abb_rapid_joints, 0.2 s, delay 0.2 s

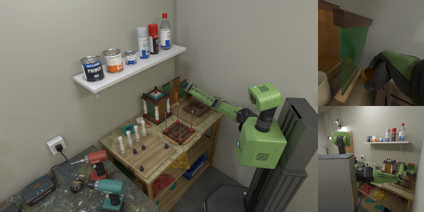R joints 37 59 60 -94 91, 424 -747 74, 16 -26 -95, -54 -83 13, 44, tips 15 17 124, 24 76 126, 6 76 125, -10 38 58. Torso joints 515. Base. Camera 418 801 1067, 15 -80 -58, -99 -15 -5
MoveAbsJ [36.7,58.6,60.1,-94.3,91.3], vmax, fine, tool0;
g_MoveTo 44.0;
Set_thumb [15.1,17.0,124.3];
Set_index [23.7,76.3,125.6];
Set_middle [6.5,75.9,125.2];
Set_ring [-10.0,37.9,58.5];
Set_torso [515.4];
Set_base [0.0,0.0,0.0];

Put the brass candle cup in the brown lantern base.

MoveAbsJ [36.9,58.7,62.4,-95.9,89.7], vmax, fine, tool0;
g_MoveTo 29.2;
Set_thumb [16.2,34.7,121.1];
Set_index [22.7,67.6,124.4];
Set_middle [6.3,67.0,123.0];
Set_ring [-10.1,37.8,58.5];
